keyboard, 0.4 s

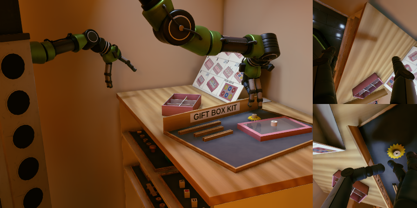R 335 330 1229, -6 96 28, 19 29 -94, 34, tips 0 27 115, 12 94 135, -12 62 146. L -171 304 1514, 33 93 17, 74 -37 56, 126, tips 0 75 146, 12 -74 147, -12 -74 147. Base. Camera 413, -1 28 96, 100 3 0

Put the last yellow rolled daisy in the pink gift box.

R> a1 f27 x1 L> x1
